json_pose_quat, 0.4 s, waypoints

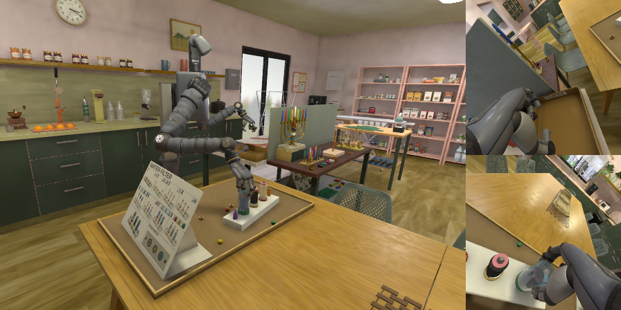R 265 -549 909, 0 1 -100, 56 -83 0, 46, tips 15 17 124, 24 78 125, 6 78 125, -10 40 64, -21 39 57. L 460 320 1018, 0 0 -100, -86 51 0, 28, tips 16 -17 107, 16 -77 108, 6 -44 74, -10 -41 66, -21 -39 59. Base. Camera 55 -1550 1361, 14 95 -27, 99 -14 3
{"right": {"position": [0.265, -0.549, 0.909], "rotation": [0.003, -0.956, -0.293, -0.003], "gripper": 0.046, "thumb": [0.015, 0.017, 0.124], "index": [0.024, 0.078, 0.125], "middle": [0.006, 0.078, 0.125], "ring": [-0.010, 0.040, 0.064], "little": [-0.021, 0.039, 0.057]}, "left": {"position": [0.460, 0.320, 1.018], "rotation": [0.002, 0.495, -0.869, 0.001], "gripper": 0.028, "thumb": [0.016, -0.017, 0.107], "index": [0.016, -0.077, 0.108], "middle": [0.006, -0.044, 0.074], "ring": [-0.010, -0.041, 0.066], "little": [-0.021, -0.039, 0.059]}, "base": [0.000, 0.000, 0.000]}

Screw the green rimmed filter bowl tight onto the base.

{"right": {"position": [0.265, -0.550, 0.910], "rotation": [0.001, -0.990, 0.143, 0.003], "gripper": 0.031, "thumb": [0.017, 0.034, 0.121], "index": [0.023, 0.068, 0.124], "middle": [0.006, 0.068, 0.123], "ring": [-0.010, 0.040, 0.059], "little": [-0.020, 0.040, 0.054]}, "left": {"thumb": [0.016, -0.018, 0.107], "index": [0.016, -0.076, 0.107]}, "base": [0.000, 0.000, 0.001]}
